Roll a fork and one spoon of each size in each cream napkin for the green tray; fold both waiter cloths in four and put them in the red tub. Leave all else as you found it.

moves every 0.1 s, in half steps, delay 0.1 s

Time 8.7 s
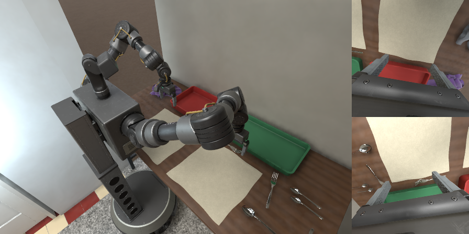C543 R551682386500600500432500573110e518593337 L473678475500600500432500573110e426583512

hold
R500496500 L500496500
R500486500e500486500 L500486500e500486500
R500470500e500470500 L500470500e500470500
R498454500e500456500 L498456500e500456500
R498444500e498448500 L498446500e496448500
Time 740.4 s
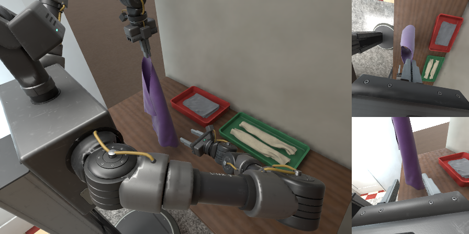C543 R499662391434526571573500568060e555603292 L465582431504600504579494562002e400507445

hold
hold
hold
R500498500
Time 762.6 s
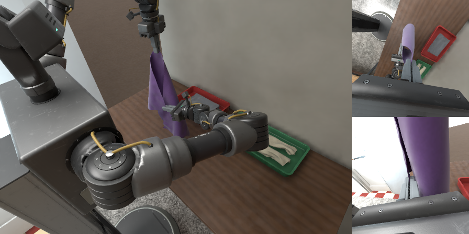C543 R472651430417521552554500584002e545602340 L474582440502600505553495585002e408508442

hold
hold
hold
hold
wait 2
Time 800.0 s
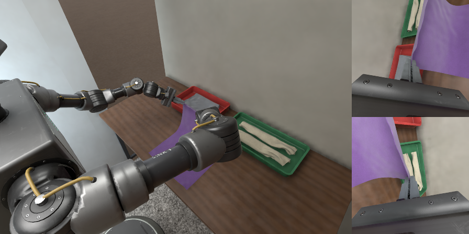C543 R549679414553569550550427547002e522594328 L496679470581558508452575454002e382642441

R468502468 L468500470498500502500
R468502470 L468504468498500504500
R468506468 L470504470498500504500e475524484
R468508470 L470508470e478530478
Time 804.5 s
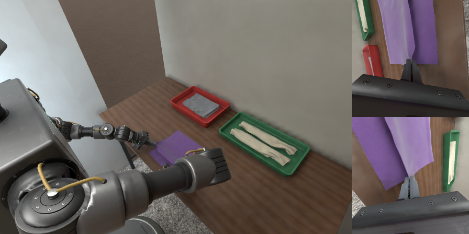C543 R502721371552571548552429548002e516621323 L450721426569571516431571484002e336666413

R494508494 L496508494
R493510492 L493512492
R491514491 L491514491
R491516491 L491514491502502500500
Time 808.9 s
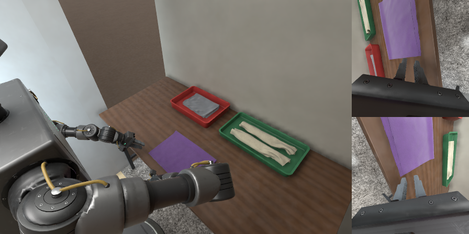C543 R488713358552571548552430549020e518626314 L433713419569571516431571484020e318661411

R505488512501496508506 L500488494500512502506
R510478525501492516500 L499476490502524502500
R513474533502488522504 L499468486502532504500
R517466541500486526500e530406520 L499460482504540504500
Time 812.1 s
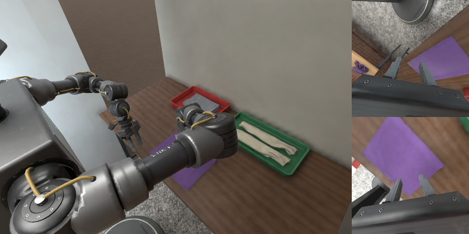C543 R499692395497598521599499516045e520593330 L437682391525589462537528589048e374622457

R499500510494518502500 L507500485515540491500e544472501
R497500512494518502500 L509498483515540491500e544478497
R497500512494518502500 L507500483513540491500e540486493
R495498512492518505500 L507498483513540489503e541480491
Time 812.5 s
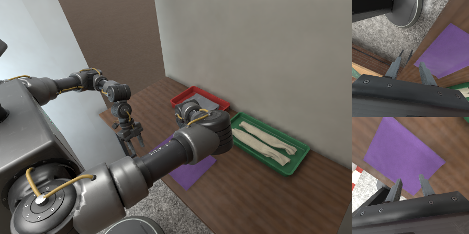C543 R498692397497598517600502505045e518594334 L438682388521591464558518580048e382618456

R495500512492518505500 L507500485515540491500e546470495
R497498512492518503500 L507500483515540491500e548470492
R495500510494518502500 L509502483516540493500
R495500510496520500500 L507504485514540493500
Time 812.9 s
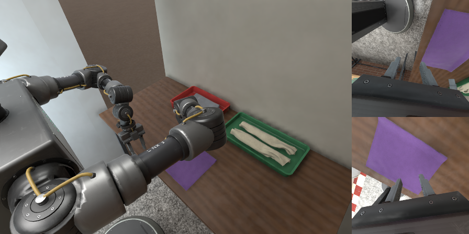C543 R497692399496599513600505493045e514595338 L440682385518593468577507563051e390613455

R493500511496520500500 L509504487514540495500e547480482
R493500511496520500500 L507506487514540497500e551476480
R491500511496520500500 L507506487516540497500e558462478
R491500511496520500500 L507508485516540497500e558460476
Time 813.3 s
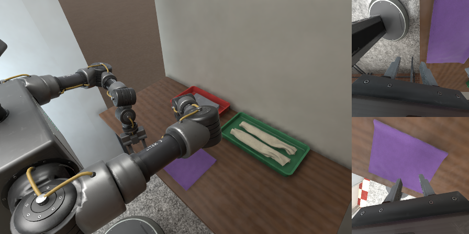C543 R496692401497599510598505479045e512596341 L441683383513595473593498538051e399610452

R491498511496520500500 L509506487516540497500
R493500509496522500500 L509508487516540499500
R491500511496522500500 L507506487516542499500
R491500511496520500500 L507508487516542497500e552470466
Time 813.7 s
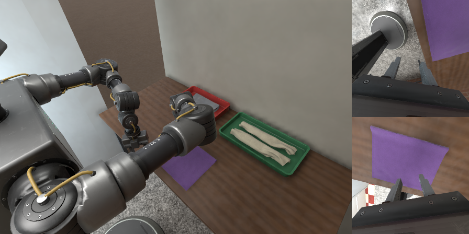C543 R494692403498600508594505465045e509596344 L443685380508598480599494512051e409604447

R491498511498520500500 L507506487516540497500e553462464
R491498511498520500500 L507508487516540497500e549470462
R493500509496520500500 L509506485516540499500e543486463
R493500511496520500500 L509506487514540497500e539486461
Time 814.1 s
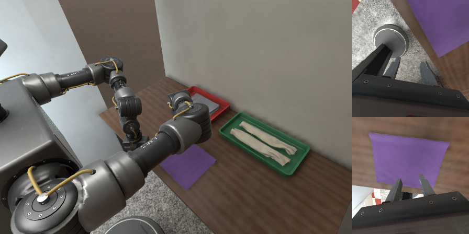C543 R493692405499600506588504453045e506598347 L444686378506599488599492485051e418599440

R491500511496520500500 L509508487516542497503e543478459
R491500511496520498500 L507508489516542497500e541478457
R491500511496520498500 L507508487516540497500e539484455
R491500511496520500500 L507506487516540499500
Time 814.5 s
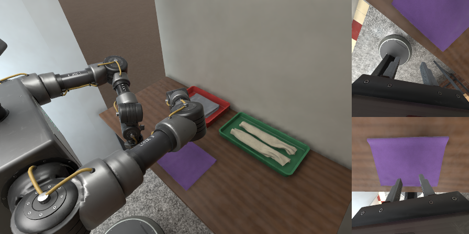C543 R491692407500600504581502442045e502598350 L446687376506600497591494458054e426595432

R491500511496520500500 L507506487514540499500
R491498511498520500500 L509506487514538497500
R493498511498518500500 L507508489514536497500
R495498508498514500500 L505506490512528497500
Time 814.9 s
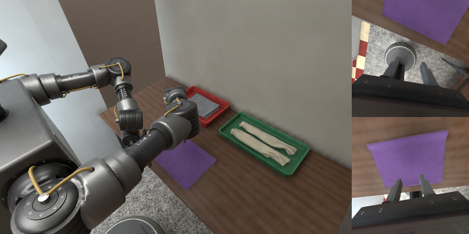C543 R490692409500600502574501433045e498599353 L447689374507600503579497439054e432594425

R496500504498510500500 L504502494508520499500
L502500498504510500500
hold
hold
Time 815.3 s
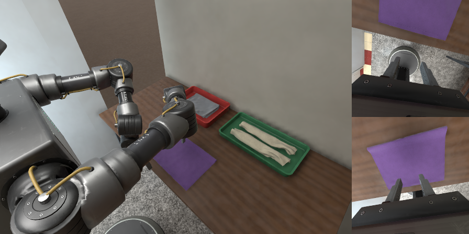C543 R489692410499600501569501427045e496600354 L448689372509599508569500427054e435594420

hold
R498500500
L500500498
R498500502
R498500502
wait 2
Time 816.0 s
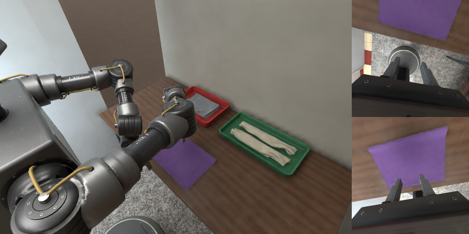C543 R489692411499600501569501427045e495600355 L448689372509599508569500427054e435594420

hold
B504500500
B516500500
B532500500
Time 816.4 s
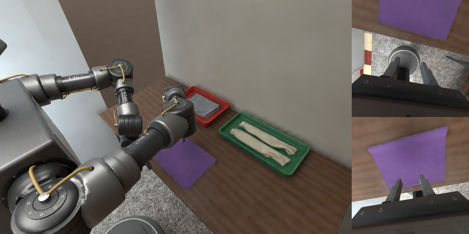C543 R489691411500600501569501427045e495600355 L449689373509599508569500427054e435594420

B543500500
B549500500
B545500500
B534500500
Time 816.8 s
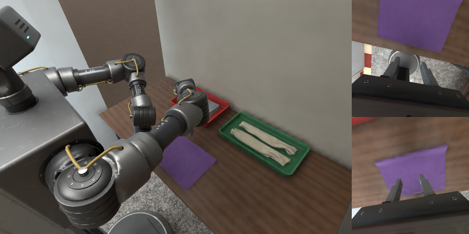C543 R502692424499600501569501427045e507600365 L462690385508599508569500427054e446594430

B517500500
hold
hold
hold
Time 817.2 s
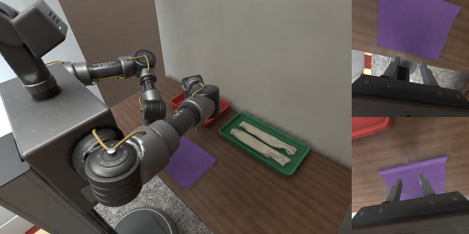C543 R508693429499600500569501427045e514599371 L468690390508599508569500427054e453594436

hold
hold
hold
hold
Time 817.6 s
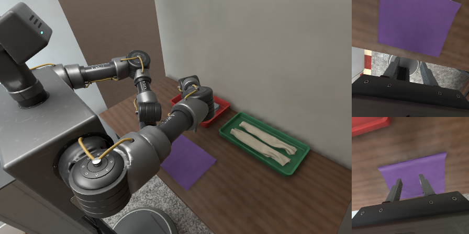C543 R506691427500600501569501427045e513600371 L466689389509599509569500427054e453594436

hold
hold
hold
hold
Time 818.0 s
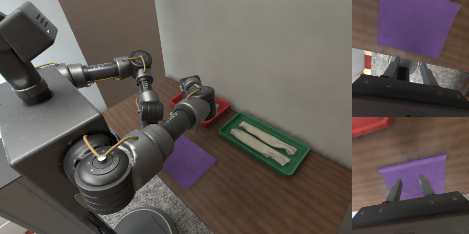C543 R507692428499600501569501427045e513600372 L466690389509599508569500427054e453594437

R504506504 L504506504
R504516504e500514500 L504516504e500514500
R500530500e500530500 L500530500e500530500
R496546496e498548500 L496544498e500546500
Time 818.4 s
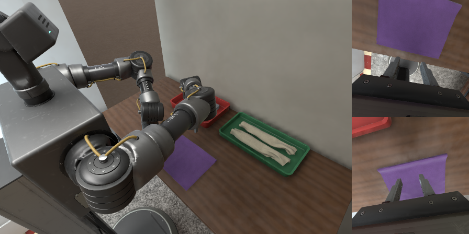C543 R507694428499600501569501427045e513600372 L467691389508599508569500427054e453595437

R498554498e496552500 L498554498e498554500
R500554500e496550500 L500554500e498552500
R502546502e498542500 L502546502e500544500
R502542500e500540500 L500540500e500540500
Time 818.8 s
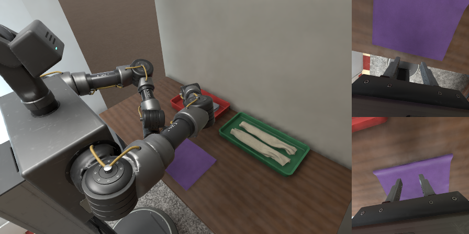C543 R507703428499600501569501428045e512609372 L466701389509599508569500427054e453604436

R500538500e502538500 L498538498e500538500
R498542498e502544500 L498542498e500544500
R498542500e502546500 L500544500e500546500
R500544500e502548500 L500544500e500546500
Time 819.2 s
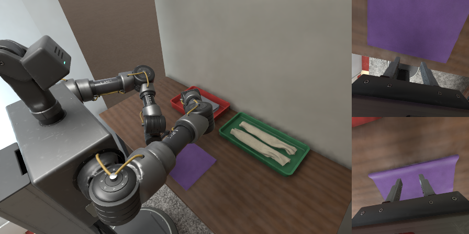C543 R507710428500600501569501427045e513617372 L466707389509599508569500427054e453611436

R500536500e504542500 L500536500e502538500
R500522500 L500522500
hold
hold
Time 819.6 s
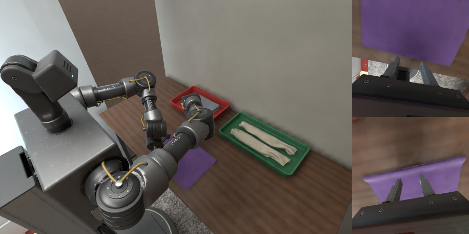C543 R507717428499600501569501427045e513625372 L466715389509599508569500427054e453619437

hold
hold
L500500500
R502502500500500500503 L500502500
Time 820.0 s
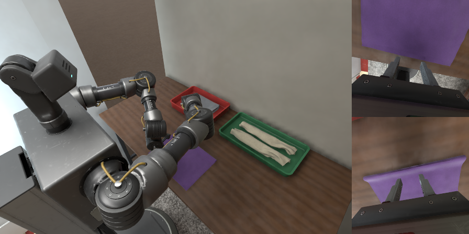C543 R507717428499600501569501427045e513625372 L466714389509599508569500427054e453619437

R502506500 L500508500
R502514500 L502518500500500500497
R502522502 L502526500
R504528504 L502534500
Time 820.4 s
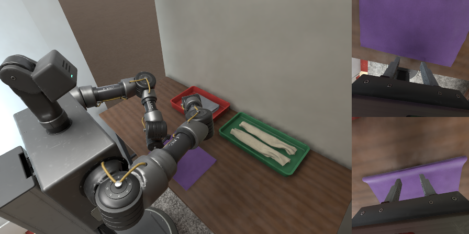C543 R507718428499600501569501428048e513625372 L466716389509599508569500427051e453620437

R506530504 L502536500
R506528504 L502536502
R504528502498502498500 L502534502
R502526502498502498503 L502532502
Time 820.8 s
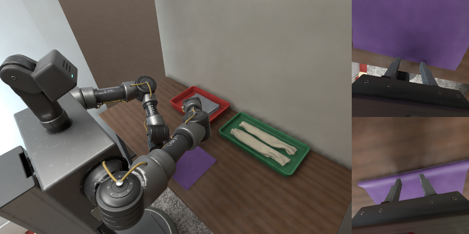C543 R508724428499600501569501427048e510629373 L467723389508599508569500427051e452625436

R500522502 L502526500
R500520502 L500522500
R500520500 L500518498
R502518500 L500518498
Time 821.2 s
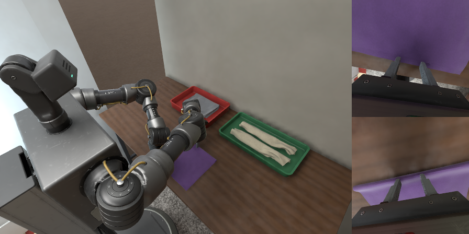C543 R508728429500600500568500427051e506632374 L467728390509599508569500427051e451629436

R500512500500500500497 L500514500
R500510500 L500510502
hold
hold
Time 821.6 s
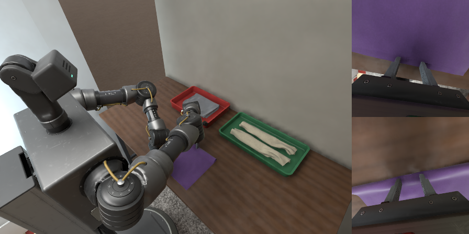C543 R508730429500600499568500427048e503634375 L467730390509599508569500427051e451631435

hold
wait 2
R500500500500500500503
hold
R502500500
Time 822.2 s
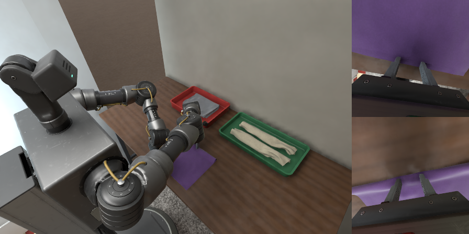C543 R508730429500600500568500427049e503634375 L467730390509599508569500427051e450631435

R502500500502500500497 L500500498
hold
R500500500500500500500
R500500500500500500490
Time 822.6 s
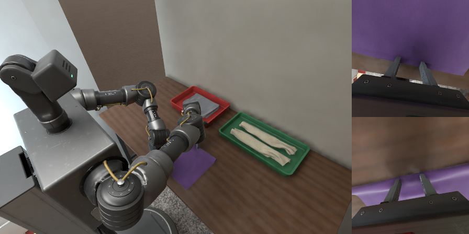C543 R509731429500600500568500427048e505634374 L467731389509599508569500427051e451631435

hold
R500500500500500500510
hold
hold
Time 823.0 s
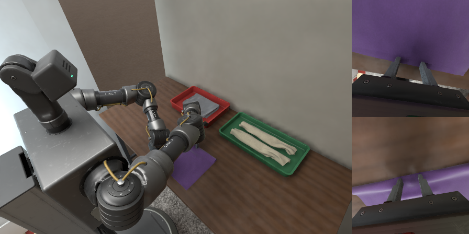C543 R509731429500600500568500427040e504634374 L467731389509599508569500427051e451631435

hold
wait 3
R500502500 L500502500
R500504500 L500504500
R500506500 L500506500
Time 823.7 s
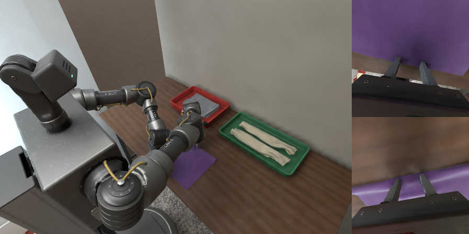C543 R509731429500600500568500427050e504634375 L467731389509599508569500427051e451632435

R498506500 L500506500
L500506500500500500497
R500504500 L500506502
hold
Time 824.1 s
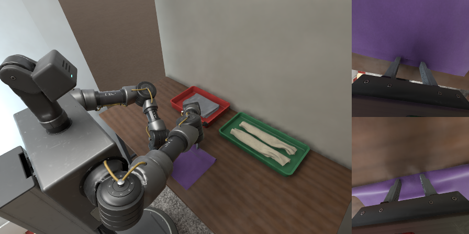C543 R509731429500600500568500427050e503634375 L467731389509599508569500427050e450632435

L500504502
R500506500
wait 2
L500502502500502500503
L500498502
L502494504
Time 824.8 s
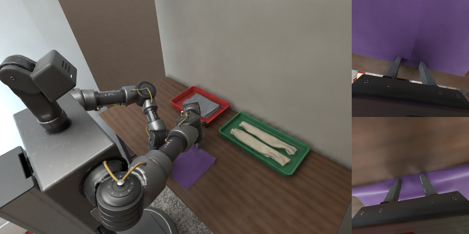C543 R509731429500600500568500427050e503635375 L467731389509599508569500427048e450632435

L502492504
L504494506500500498497
L504500506
L504504504
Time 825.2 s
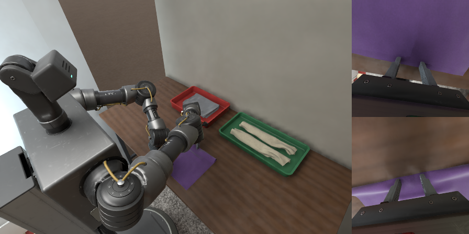C543 R509731429500600500568500427050e503635375 L468730390509599508568500427048e450631436

L502508502
hold
hold
hold
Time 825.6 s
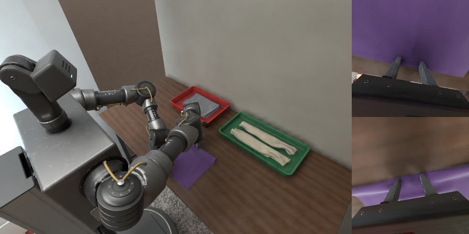C543 R509731429500600500568500427050e503635375 L468731390510599508568499427048e450632436

L502500502500500500503
hold
L502502500
L500504500500500500497
hold
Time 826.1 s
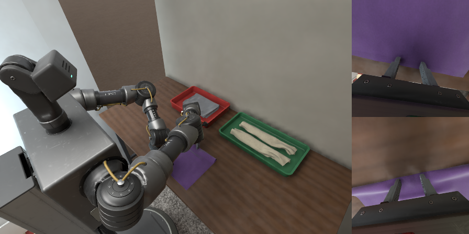C543 R509731429500600500568500427050e503635375 L468731390510599508568500427051e450632436

L500506502
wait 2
L500504500
hold
L500504500500500500503
hold
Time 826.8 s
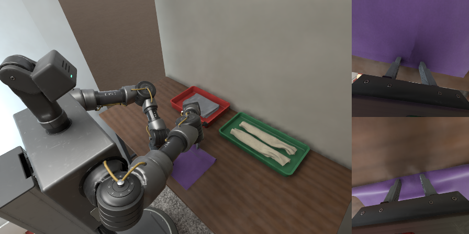C543 R509731429500600500568500427050e503635375 L468731390509599508568500427048e450632436

hold
L500504502500500500497
hold
hold
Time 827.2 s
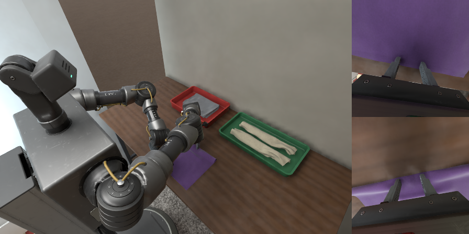C543 R509731429500600500568500427050e503635375 L468731390509599509568500427050e450632436

R500504500500500500490 L500504500500500500492
R500504500500500500490
R500504500500500500490
hold
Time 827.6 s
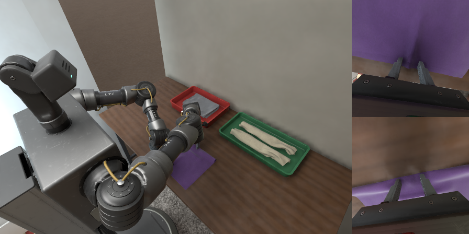C543 R508731429500600500568500427042e503635375 L468731390509599509568500427041e450632436

R500504498500500500503
hold
L500506500500500500503
hold
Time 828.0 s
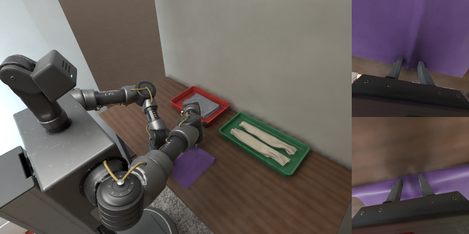C543 R508731429500600500568500427043e503634375 L468731390509599509568500427041e450632436

R502504500500500500490 L500504500500500500493
R502504500500500500490 L500504502500500500490
R500506500500500500490 L500504502500500500490
hold
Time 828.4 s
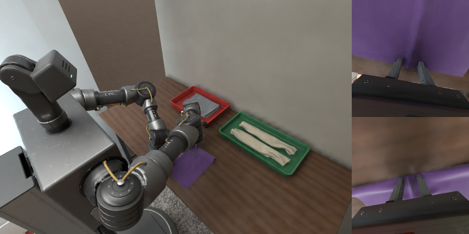C543 R509731429500600500568500427034e503634375 L468731390510599509568500427035e450632436

R500504500
L500506500
hold
R500504500500500500503
R500504500500500500493 L500504500500500500493
R500504498500500500490
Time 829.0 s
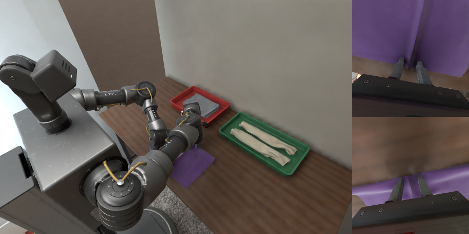C543 R509731429500600500568500427036e503634375 L468731390510599509568500427034e450632436

R500504498500500502490
hold
R500504500498500500503
hold
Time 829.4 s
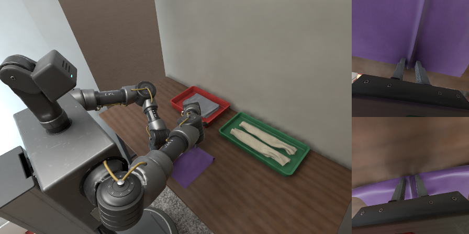C543 R509731429500600500568501427026e504634374 L468731390510599509568500427027e450632436

hold
L500506502498500500503
R502506498500500500490 L500506500500500502493
R502504500500500500490 L500504500500500502490
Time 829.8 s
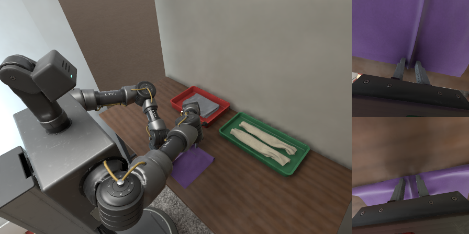C543 R508731429500600500568500427029e502635375 L468731390510599509568500427029e450632436

R502504500500500500490 L500504500500500500490
L500504502
L500506502
hold
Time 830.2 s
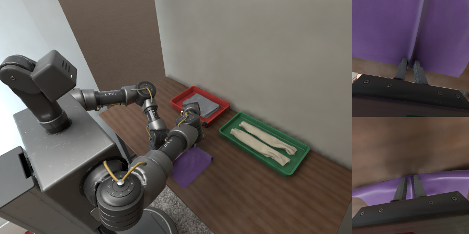C543 R508731429500600500569500427019e503635375 L468731390509599508568500427020e450632436

hold
L500504502500500500503
R502506498500500500493 L500504502500500500493
L500504502500500500490
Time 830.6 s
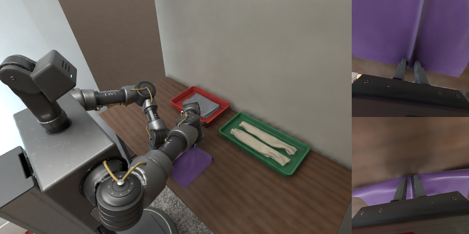C543 R508731429500600500569500427019e503635375 L468731390509599508568500427023e450632436

R502504498
L500506500
hold
hold
R502504500500500500493 L500504500500500500493
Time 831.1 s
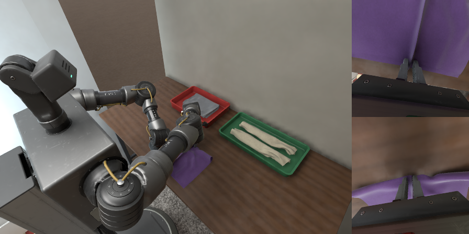C543 R508731429500600500569500427013e503634375 L468731390509599508568500427013e450632436

R502504500500500500493 L500504500500500500493
hold
L500506502
hold
L500504500
R502506498
hold
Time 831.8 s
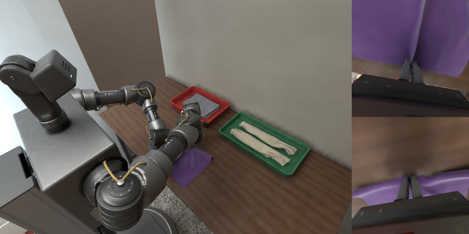C543 R508731429500600500569500427009e503635375 L468731390510599508568500427006e450632436

R502504498 L500506502
hold
hold
L500504500
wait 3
L500506500
hold
R502506500
L500504500
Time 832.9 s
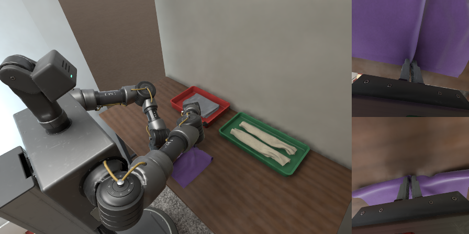C543 R508731429500600500569500427009e504634375 L468731390510599508568500427006e450632436

R502504500
hold
L500506502
hold
